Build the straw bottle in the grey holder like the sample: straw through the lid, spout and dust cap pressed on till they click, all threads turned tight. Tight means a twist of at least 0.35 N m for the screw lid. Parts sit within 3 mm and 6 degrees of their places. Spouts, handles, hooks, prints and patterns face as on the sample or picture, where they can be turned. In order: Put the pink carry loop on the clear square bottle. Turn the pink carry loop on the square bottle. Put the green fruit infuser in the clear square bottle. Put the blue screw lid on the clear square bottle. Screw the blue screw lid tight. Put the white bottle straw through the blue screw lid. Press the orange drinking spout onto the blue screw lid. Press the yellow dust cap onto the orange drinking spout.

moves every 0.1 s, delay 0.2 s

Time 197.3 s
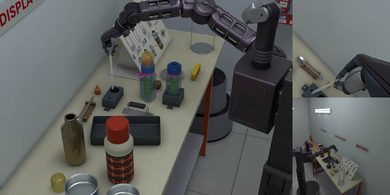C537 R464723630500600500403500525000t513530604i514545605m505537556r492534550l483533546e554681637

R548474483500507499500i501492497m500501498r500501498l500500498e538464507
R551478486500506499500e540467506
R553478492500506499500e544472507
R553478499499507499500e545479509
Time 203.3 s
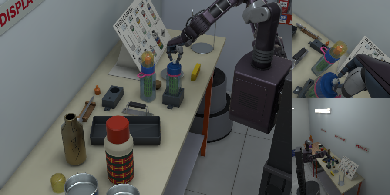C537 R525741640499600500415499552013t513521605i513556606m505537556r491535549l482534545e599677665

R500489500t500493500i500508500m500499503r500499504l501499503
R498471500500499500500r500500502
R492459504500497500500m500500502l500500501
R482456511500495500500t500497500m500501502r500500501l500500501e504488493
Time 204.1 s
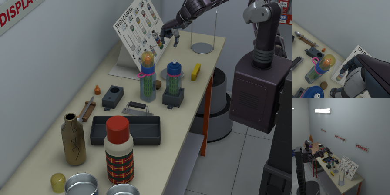C537 R516722646499600500411499546024t513514605i513565606m505536562r492534555l482533550e598673662

R479515514501496500500
R491509506
hold
hold
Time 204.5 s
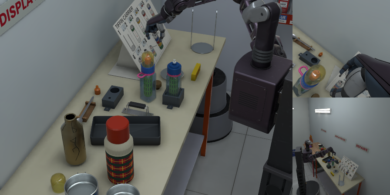C537 R504725655500600500409500541024t513514605i513566606m505536562r492534555l482533550e591677663

hold
hold
B501496505
B505486519
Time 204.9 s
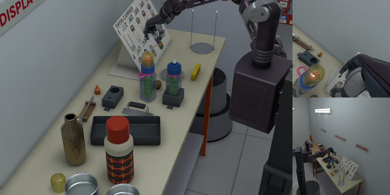C537 R504725655500600500409500541024t513514605i513566606m505536562r492534555l482533550e591678663

B511473537
B516464549
B516462550
B513468541
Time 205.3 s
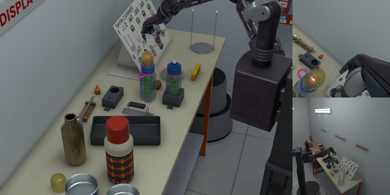C537 R499725654500600501406499534024t513514605i513566606m505536562r492534555l482533550e583678672

B508482524
B504491513
B503486518
R501499497500500500500 B505473535
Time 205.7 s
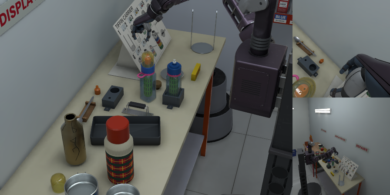C537 R491725657500600500403500524024t513514605i513566606m505536562r492534555l482533550e574677680

B508462548
B509460549
B508466540
B504480524
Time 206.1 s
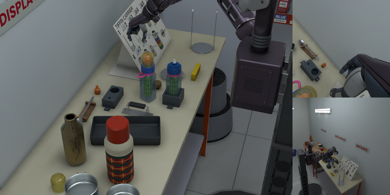C537 R486725655500600500401500513024t513514605i513566606m505536562r492534555l482533550e564678690

B501491513
B500487518
B501473534
B502462547
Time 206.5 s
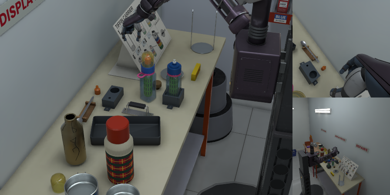C537 R481725654500600500400500506024t513514605i513566606m505536562r492534555l482533550e559677694

B502459550
B502465542
B501479526
hold
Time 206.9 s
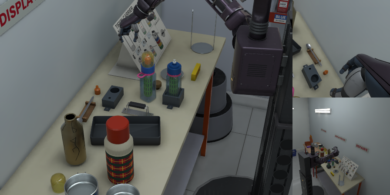C537 R477725654500600500400500492024t513514605i513566606m505536562r492534555l482533550e548678703

hold
hold
hold
hold
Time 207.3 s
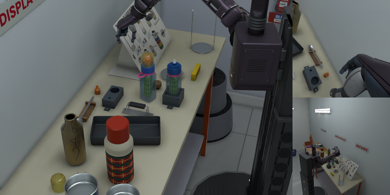C537 R476725651500600500401500489024t513514605i513566606m505536562r492534555l482533550e547677703

R501500501
hold
hold
hold
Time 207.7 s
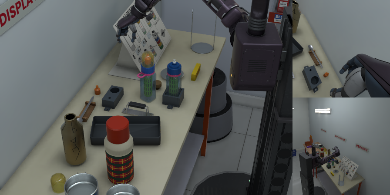C537 R476725652500600500401500489024t513514605i513566606m505536562r492534555l482533550e547678703

hold
R488510500
R475521501
R468532501500499500500
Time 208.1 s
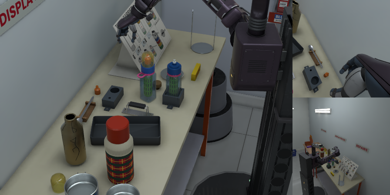C537 R476725652500600500401500489024t513514605i513566606m505536562r492534555l482533550e546678703

R467538502
R469543502500499501500e478524488
R470544502500499501500e479525486
R471544501
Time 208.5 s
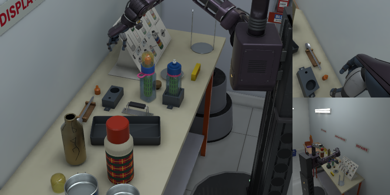C537 R463739653501600500401501488024t513514605i513566606m505536562r492534555l482533550e537688698

R470544501500499501500
R471545501
R474545501500499501500
R479543501
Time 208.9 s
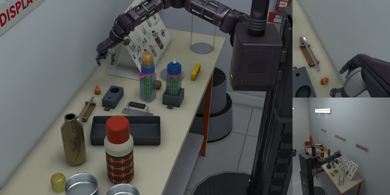C537 R450758654500600500401500487024t513514605i513566606m505536562r492534556l482533550e528701691

R485537501500499501500e490527484
R493522500
R498507499
hold
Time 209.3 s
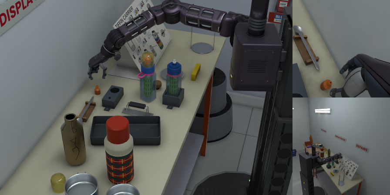C537 R442775655500600500401500486024t513514605i513566606m505536562r492534556l482533550e524712685

R501499499
hold
hold
hold
R501498499
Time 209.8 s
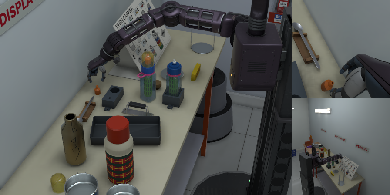C537 R442776655500600500401500486024t513514605i513566606m505536562r492534556l482533550e524712685

hold
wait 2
R501506499501500500500t500506500i500494500
R501513499
R500516499t500506500i500494500
